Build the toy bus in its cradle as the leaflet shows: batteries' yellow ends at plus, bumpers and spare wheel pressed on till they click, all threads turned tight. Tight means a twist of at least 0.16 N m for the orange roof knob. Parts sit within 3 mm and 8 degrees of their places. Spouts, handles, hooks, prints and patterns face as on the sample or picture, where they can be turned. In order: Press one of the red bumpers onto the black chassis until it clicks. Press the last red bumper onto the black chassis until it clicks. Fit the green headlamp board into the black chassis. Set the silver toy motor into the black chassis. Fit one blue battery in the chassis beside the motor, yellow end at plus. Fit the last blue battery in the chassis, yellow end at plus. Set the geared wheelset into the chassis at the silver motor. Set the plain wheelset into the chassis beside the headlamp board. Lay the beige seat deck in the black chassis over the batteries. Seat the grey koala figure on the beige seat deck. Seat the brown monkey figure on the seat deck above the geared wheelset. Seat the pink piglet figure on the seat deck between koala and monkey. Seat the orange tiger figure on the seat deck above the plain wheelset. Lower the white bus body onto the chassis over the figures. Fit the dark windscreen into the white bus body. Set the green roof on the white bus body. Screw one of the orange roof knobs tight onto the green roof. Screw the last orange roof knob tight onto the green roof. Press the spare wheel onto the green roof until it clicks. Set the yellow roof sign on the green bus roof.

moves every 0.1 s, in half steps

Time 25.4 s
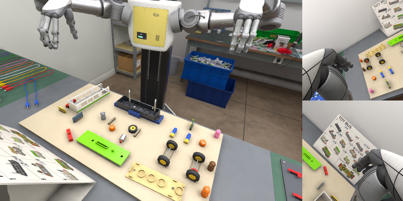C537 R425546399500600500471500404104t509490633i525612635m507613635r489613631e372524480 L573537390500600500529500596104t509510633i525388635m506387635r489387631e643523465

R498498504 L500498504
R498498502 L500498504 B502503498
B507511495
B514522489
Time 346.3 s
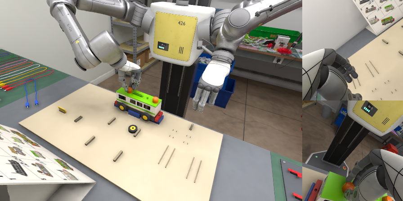C537 R482593399499600500575501566014t516535634i526565635m507566634r489547560e414514436 L547580359499600500546500589033t514474634i526425635m507425635r489456571e632481382

R498502504500608498500t501519494
R498502504498608498500t501519494
R498502504498608498500t501519494
R498502504498606498500t501519494
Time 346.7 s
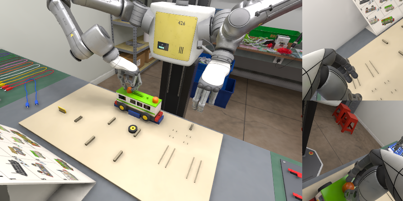C537 R482593399499600500600501502014t516535634i526565635m507566635r489547560e403510453 L547580359500600500546500589033t514474634i526425635m507425635r489456571e632481382

R500502504500586498500t501519494
R500502504500558498500t501518494
R500502504498530498500t501518493
Rt501518493
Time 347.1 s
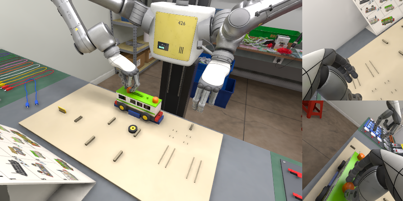C537 R482593399501600500590500456014t516535634i526565635m507566635r489547560e403501459 L547580359500600500546500589033t514474634i526425635m507425635r489456571e632480382

Rt500518494
Rt500518494
Rt500514496i498492497m500495498
R500500504t500505499i499497499m500498499
R500500504500500502500t500500499i500501500m500501500
R500498504t500499500
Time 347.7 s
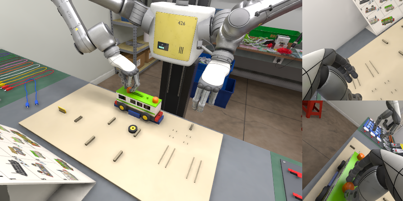C537 R482593399500600500590500456016t516534634i526566636m507567635r489547560e403500459 L547580359500600500546500589033t514474634i526425635m507425635r489456571e632480382

R500496504500496500500m500501500
R500490502500480500500t500499500i500501500m500501500
R500484502500458500500t500498500i500503500m500503500
R498484502500428500500t499494500i500508500m500506500r500499503
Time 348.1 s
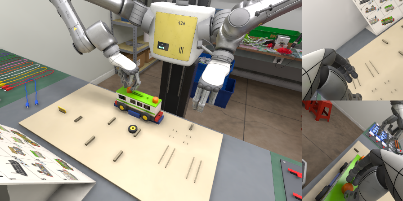C537 R482591400500600500596500471019t516532633i526567636m507569635r489547560e402504458 L547580359500600500546500589033t514474634i526425635m507425635r489456571e632480382

R500488500500404500500m500506500r500499506
R502492500500394500500i500505500r500499506e531540426
R502496500500392500500r500499506e547528417
R502498502500392500500r500498504
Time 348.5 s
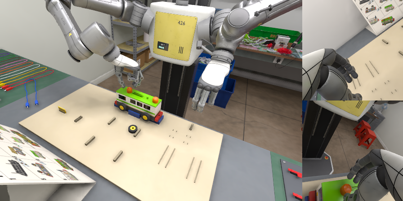C537 R481589399500600499594500535031t515527634i526574636m507574635r489546566e407513445 L547580359500600500546500589033t514474634i526425635m507425635r489456571e632480382

R502500502500392502500t500499501r500498504
R502500502500392502500
R502498502500392502500e576492429
R502498502500392504500
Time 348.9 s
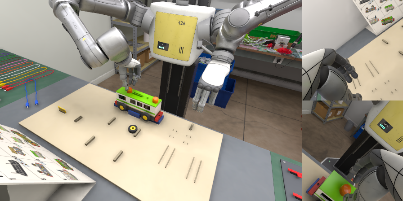C537 R482589399501600499529500596032t515526634i526575636m507574635r489543571e420514430 L547580359500600500546500589033t514474634i526425635m507425635r489456571e632480382

R502498502500390504500
R500498502500392502500
R500500502498392502500e558468472
R500500502498392502500e561442482
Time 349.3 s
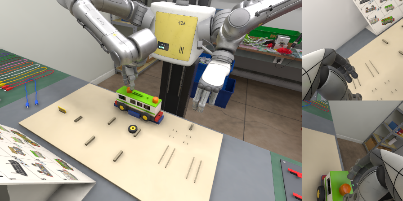C537 R482589399501600500460501592032t515526634i526575636m507574635r489543571e433509422 L548580359500600500546500589033t514474634i526425635m507425635r489456571e632480382

R500498504498392502500
R500496504498392502500
R498498504498390502500e516464507
R498498502498390502500
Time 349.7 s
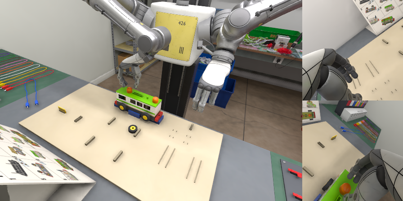C537 R482589399501600500403501523032t515526634i526575636m507574635r489543571e439499422 L548580359500600500546500589033t514474634i526425635m507425635r489456571e632480382

R498498502498392500500
R498500504500394500500
R498502504500394500500
R500506504498394500500
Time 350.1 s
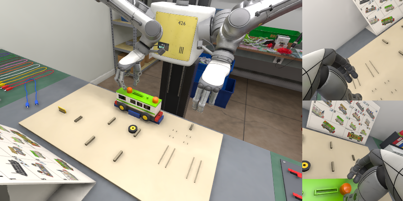C537 R482590400500600501416501445032t515526634i526575636m507575635r489543571e433494429 L547580359499600500546500589033t514474634i526425635m507425635r489456571e632480382

R500508504498396498500
R498510504498416498500
R498510504498444498500
R500506502500472500500
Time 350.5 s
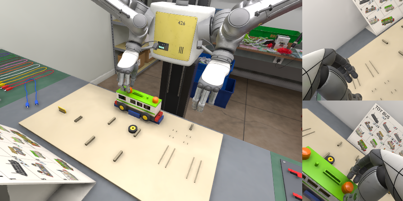C537 R482592400500600500464500407032t515526634i526575636m507575635r489543571e421494439 L547580359500600500546500589033t514474634i526425635m507425635r489456571e632480382

R500502502
R500500502500500498500
hold
hold
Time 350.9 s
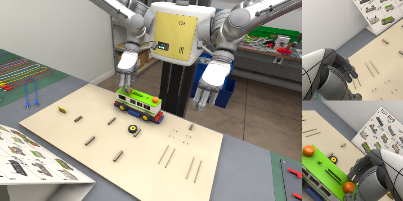C537 R482593400500600500468500405032t515526634i526575636m507575635r489543571e420494440 L548580359500600500546500589033t514474634i526425635m507425635r489456571e632480382

hold
hold
Rt501505500i500496500m500497501
Rt501506500i500494500m500496501
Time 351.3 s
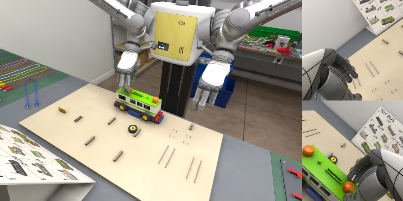C537 R482593400501600500467500405028t515529635i526573636m507573636r489543571e420494440 L547580359500600500546500589033t514474634i526425635m507425635r489456571e632480382

R498498502500498500500t501506500i500494500m500495500
Rt501505500i500494500m500494500
Rt501505500i500494500m500494500
R500498502500504500500t501505500i500494500m500495500
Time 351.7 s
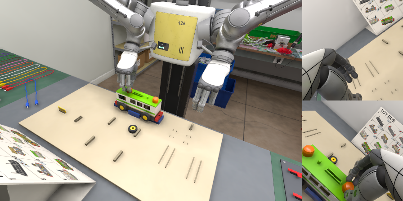C537 R482592399501600500468500405017t516534635i526567636m507567636r489543571e419494441 L547580359500600500546500589033t514474634i526425635m507425635r489456571e632480382

R500500504500520500500t500502499i499497499m500499499
R500500504500540500500t501509497i499495498m500496498r500500499
R500500502500566502500t502516494i498492496m500493496r500500497
R502500502500586502500t502520493i498489496m499490496e562518436
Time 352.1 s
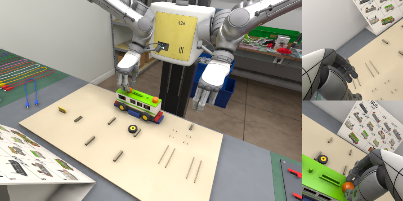C537 R482593400501600500435501424014t516536634i526566635m507566635r489543569e425496434 L547580359500600500546500589033t514474634i526425635m507425635r489456571e632480382

R502500502500596502500t502519493r500500497
R500500502500600500500t502519494r500500497e551526451
R500500502500600500500t501519494m500491496r500500497
R498500502500598500500t501519494r500500497
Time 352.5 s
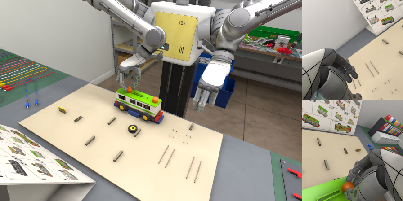C537 R482593399500600500401500488013t516536634i526566635m506566635r489543566e436501423 L548580359500600500546500589033t514474634i526425635m507425635r489456571e631480382

R498502502500600500500t501519494r500501497e529514478
R500502502500600500500t501519493r500501497e525508484
R500502502500598500500t501519493r500501497
R498502502500598500500t501519493r500501498
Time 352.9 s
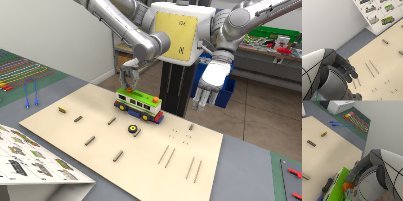C537 R482593399500600500419500558013t516536634i526565635m507566635r489545562e439504420 L548580359500600500546500589033t514474634i526425635m507425635r489456571e632480382

R496502502500600498500t501518494
R498502502500600498500t501519493r500502499e465530510
R498502502500598498500t501519493
R498502502500594498500t501519493
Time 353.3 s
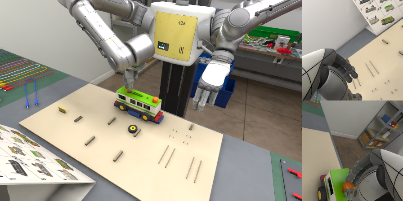C537 R482593399499600500480500598013t516536634i526565635m507566635r489547560e432510422 L547580359500600500546500589033t514474634i526425635m507425635r489456571e632480382

R498502504500576498500t501519494
R498502504500554498500t501519494
R498502504500528498500t501519494
R498502504500510500500t501519494
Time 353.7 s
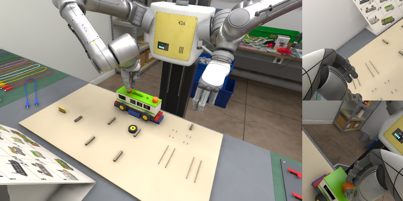C537 R482593399500600500513500599013t516535634i526565635m507565635r489547560e425513426 L547580359500600500546500589033t514474634i526425635m507425635r489456571e632480382

Rt501519493
Rt501520493
Rt501515496i498493498m500494498
Rt500505499i499498499m500498499
R498500504t500499500i500501500m500501500
hold
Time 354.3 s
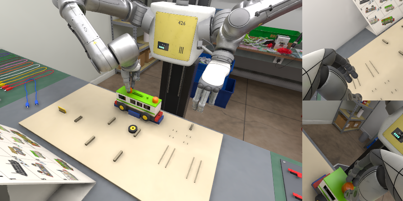C537 R482593399499600501514499599016t516533634i526566635m507566635r489547560e425513426 L547580359500600500546500589033t514474634i526425635m507425635r489456571e632480382

R498502502498496498500i500501500m500501500
R498502502498484498500t500500499i500501500m500501500
R498502504500466500500t500498500i500503500m500504500e523494485
R500504502500442500500t499493500i500508500m500508500r500499503
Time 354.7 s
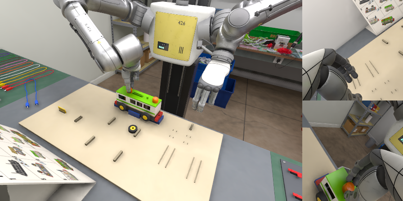C537 R482593399500600500495500600021t515532634i526568635m507569635r489547561e427512425 L547580359500600500546500589033t514474634i526425635m507425635r489456571e632480382

R502502502500428500500t499492500i500508500r500499506
R502500504500436500500t499493500r500499506
R500500504500454500500t500498500r500499506
R498500502500476502500t500501500r500498505
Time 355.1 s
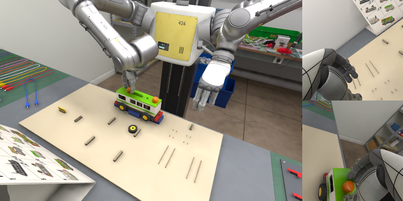C537 R482594399501600500455500589034t514525634i526575635m507575635r489545568e434510421 L548580359500600500546500589033t514474634i526425635m507425635r489456571e632480382

hold
Rr500499502
hold
Rt500501500i499498500m500499500
R498498504498500498500t501504500i499495500m500495500
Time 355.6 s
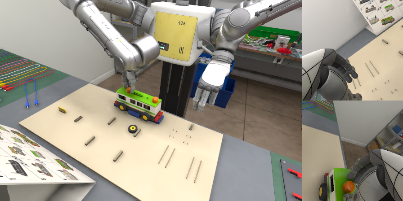C537 R482594399500600500454499589031t515527634i526574635m507574635r489543571e435510421 L547580359500600500546500589033t514474634i526425635m507425635r489456571e632480382

hold
Rt501504500i500495500m500495500
Rt501503500i500495500m500495500
Rt500503500i500495500m500495500
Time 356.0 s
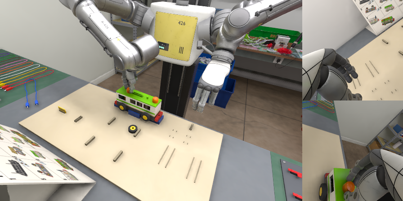C537 R482594399500600500454500589021t515531634i525568636m507568635r489543571e434510421 L547580359500600500546500589033t514474634i526425635m507425635r489456571e632480382

Rt501503500i500495500m500495500
Rt500505499i500497499m500498499
Rt501516495i499492497m500493496r500500497
Rt503527490i498488495m499488494
R500498502500502500500t503528489i498486495m499487494r500500497
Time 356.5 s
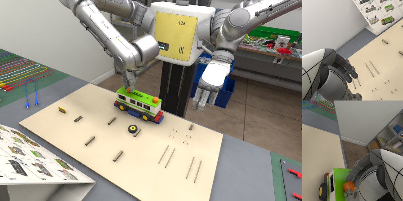C537 R482594399500600500454500589016t516534633i526566635m507566635r489543568e434510421 L548580359500600500546500589033t514474634i526425635m507425635r489456571e632480382

R498498502500512500500t503527490i497485495m499487495r500500497
R498500502500526500500t502527490m500486494r500500497
R498500502498544500500t502527490r500500497
R498500502498558500500t502527490r500501497e473508516
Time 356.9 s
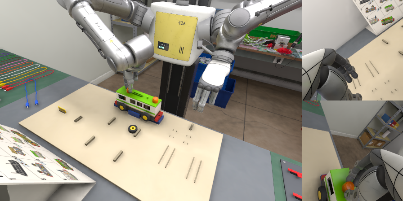C537 R482593399500600499477501597015t516534634i526566635m507566635r489544565e432511422 L548580359500600500546500589033t514474634i526425635m507425635r489456571e632480382

R498502502500564500500t502527490r500501497
R498502502500566500500t503528490r500501497
R498502502500566498500t503528489
R496502502498566498500t503528489r500501498
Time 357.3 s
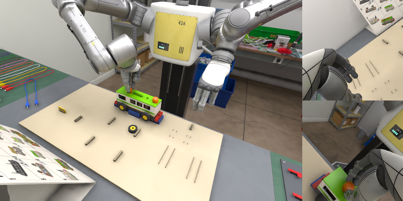C537 R482593399500600500525500597016t516534634i526565635m508566635r489545561e424513427 L547580359500600500546500589033t514474634i526425635m507425635r489456571e632480382

R496502502498568500500t503528489
R498504502500568500500t503528489r500502499
R498504502500568498500t503528489
R498504502500564498500t503527489i497487495e459502543
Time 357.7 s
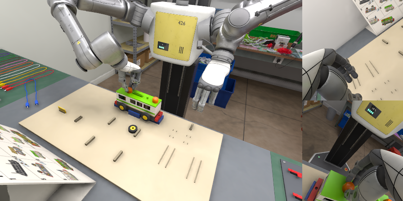C537 R482593399500600500568500574014t516534634i526564635m508566635r489547560e415514435 L547580359500600500546500589033t514474634i526425635m507425635r489456571e632480382

R498504502500552498500t503527490
R498504502500538500500t503527489
R500504502500522500500t503527489m498485493
Rt502526490i498489496
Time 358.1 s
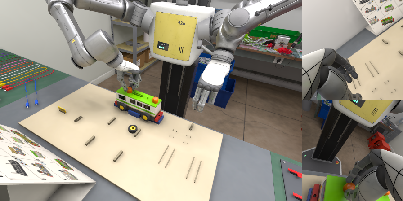C537 R481593400499600500582500557014t516535633i526563635m508567635r489547560e411513441 L547580359500600500546500589033t514474634i526425635m507425635r489456571e632480382

Rt502526490i498490496
Rt502526490
R500498502500500500500t502526490
Rt502526490
Rt502526490m498484492
Rt502526490
R500498502500500500500t502526490
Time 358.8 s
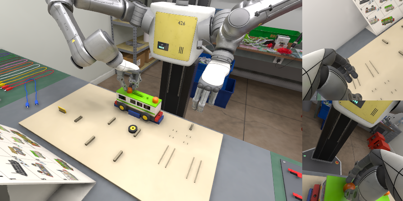C537 R481593400499600501582500557013t516535633i526562634m507567635r489547560e410513441 L547580359500600500546500589033t514474634i526425635m507425635r489456571e632480382

Rt502526490
Rt503527489i498490496m499482492
Rt502527489
R500498502500500500500t502527489
Rt502527490
Rt502527490
Rt502527490
Rt502527490
Rt501515495i499495498m500490496
Rt500501500i500499500m500499500
Rt500499500i500501500m500501500
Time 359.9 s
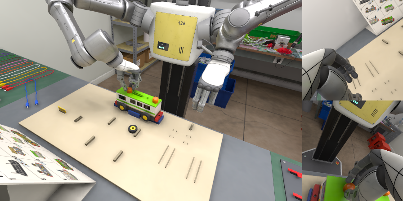C537 R481593400499600501582500557014t516535634i526562634m506567636r489547560e411513441 L547580359500600500546500589033t514474634i526425635m507425635r489456571e632480382

hold
Rt500500499i500501499m500500499
Ri500501500m500501500
Rt499497499i500505500m500504499
Rt499492500i500511501m500508500r500498505
Ri499511501m500506500r500497507
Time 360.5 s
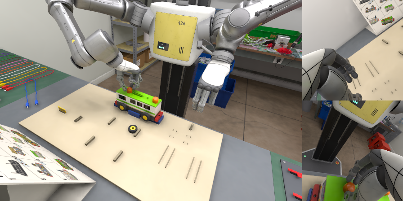C537 R481593400499600501582500557025t515530633i526569634m506573635r489546561e410513441 L547580359500600500546500589033t514474634i526425635m507425635r489456571e632480382

Rt499496501i499506501m500503500r500497507
Rr500499506
Rm500499500
Rt500501500r500500503
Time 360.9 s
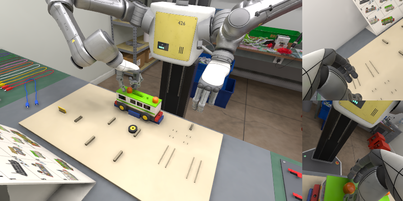C537 R481593400499600501582500557033t514526634i525575635m506576635r489544570e410513441 L547580359500600500546500589033t514474634i526425635m507425635r489456571e632480382

hold
hold
R500490502498484498500
R502480500496462498500
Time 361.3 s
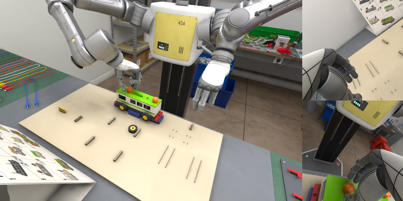C537 R481592400500600500577500564032t515526634i525575635m506575635r489543571e411513440 L547580359500600500546500589033t514474634i526425635m507425635r489456571e632480382

R502480500498434500500
R502486502500412502500
R502494502500402502500
R502502502500400502500e565492446
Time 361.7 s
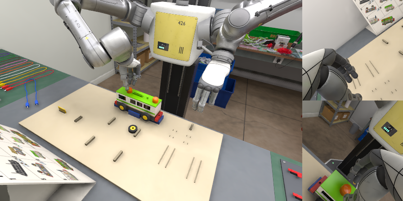C537 R482589399501600499522501597032t515526634i525575635m506575635r489543571e421512430 L547580359500600500546500589033t514474634i526425635m507425635r489456571e632480382

R500510502500402502500
R500516502500406502500
R500518504500424502500
R500514504500446502500
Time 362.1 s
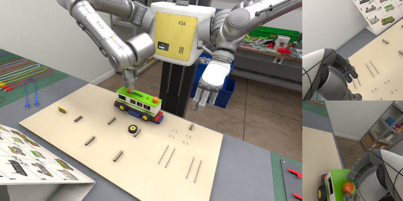C537 R482593399501600500461501592032t515526634i525575635m506575635r489543571e432511422 L548580359500600500546500589033t514474634i526425635m507425635r489456571e632480382

R498506502500472502500
R498502502500490500500
hold
hold
Rt500501500i500498500m500498500
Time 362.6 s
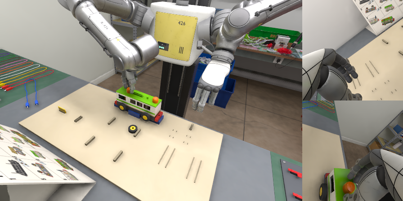C537 R482594399501600500454500589032t515526634i525575635m506575635r489543571e433511421 L547580359500600500546500589033t514474634i526425635m507425635r489456571e632480382

R502498504498502502500t501505500i500495500m500495500
Ri500495500
R500498502500500500500t501504500i500495500m501495500
Rt501504500i500495500m501495500
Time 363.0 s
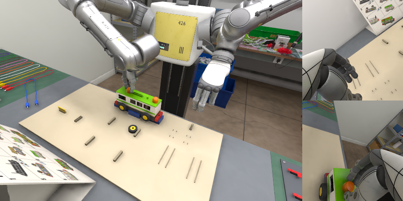C537 R482594399500600500454500589022t515531634i526569636m507569636r489543571e434511421 L548580359500600500546500589033t514474634i526425635m507425635r489456571e632480382

Ri500495500m500495500
Rt500499500i500499500m500499500
Rt501512497i499493498m499494497r500500499
Rt503525491i498487495m499488494r500500497
R498500502500502500500t504534486i497482493m499484492
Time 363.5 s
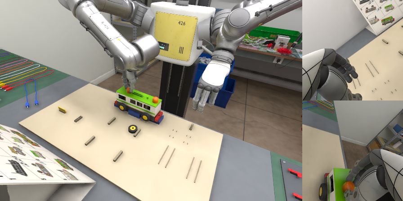C537 R482593399500600500454500589016t516534634i526567635m506566635r489543569e434511421 L547580359500600500546500589033t514474634i526425635m507425635r489456571e632480382

R498500502500512500500t503532486r500500497
R498500504500528500500t503532486i497482493m500484493r500500497
R498500504500546500500t503532487r500500497e483508509
R498502502500562500500t503532487r500500497
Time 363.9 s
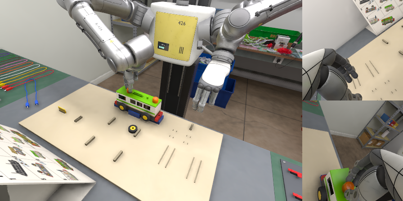C537 R482593399500600500473500596015t516535634i526565635m508566635r489544566e432512422 L548580359500600500546500589033t514474634i526425635m507425635r489456571e632480382

R498502502498568500500t503532486i496484494m498484492r500501497
R496504502498570500500t503532486m497483492r500501497
R496504502500572498500t503532486i496486495r500501497
R500506504500568498500t503531486i497487495m498482491r500501498
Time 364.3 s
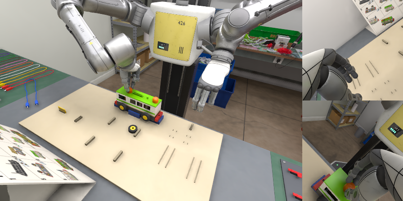C537 R481593399499600500529501596013t516536633i525562634m507567636r489545562e423514428 L547580359500600500546500589033t514474634i526425635m507425635r489456571e632480382

R502506504500554498500t503531487m499481491r500501498
R506506502500540498500t502527489i498491497m499482492r500502499
R506506500500522498500t501522492i499496498m499484493
Rt501518494i499498499m499488495r500500501
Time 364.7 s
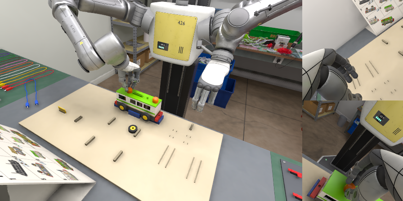C537 R481593400500600500550500586012t516536633i525560634m507567635r489547560e417515433 L547580359500600500546500589033t514474634i526425635m507425635r489456571e632480382

Rt501519494m499487495r500499502
Rt501520493i499497499
R500498502500500500500t501522492i499496498m499486494
Rt501523491i499495498
R502500502t501524491i499493498m499483492
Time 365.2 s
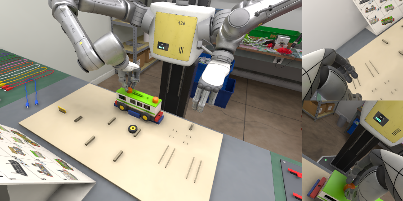C537 R481593400500600501550499587012t516536633i525561634m507567636r489546562e417515433 L547580359500600500546500589033t514474634i526425635m507425635r489456571e632480382

Rt501525491m499482492
R500498504500500500500t501526490i498492498m499481492
Rt501527489i498491497m498480491r500500499
Rt501529488i498490496m498479490
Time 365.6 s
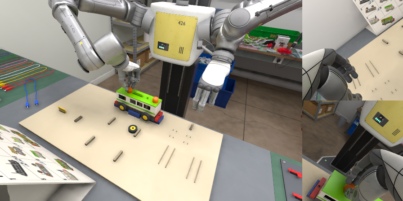C537 R481592400500600501550499587010t516537633i525560634m507567636r489546562e417515433 L548580359500600500546500589033t514474634i526425635m507425635r489456571e632480382

Rt502530487i498490496m498478489
Rt502531487r500501499
R500500502t502532486i498490496m499477488
Rt501518494i499496499m500487495
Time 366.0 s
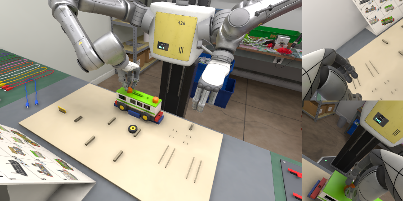C537 R481592400500600501550499587008t517538633i525558634m504567636r489546561e417515433 L547580359500600500546500589033t514474634i526425635m507425635r489456571e632480382

Rt500501499i500501500m503499499r500499501
Rt500498500i500502500m504502500
Rt500498500m501501500
Rt500499500i500502500m501501500
Rt500499500i500503501m501501500
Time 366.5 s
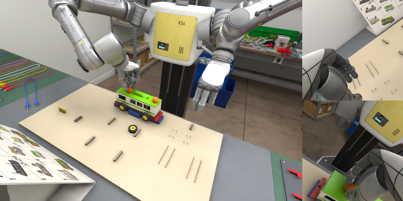C537 R481592400500600501550499586012t516535633i526559634m505568636r489545562e417515433 L547580359500600500546500589033t514474634i526425635m507425635r489456571e632480382

Rt499495500i500507501m501505500
Rt498490500i501514501m501508499r500499504
Rt498489501i500515501r500499506
Rt499495501i500509501m501503500r500499506
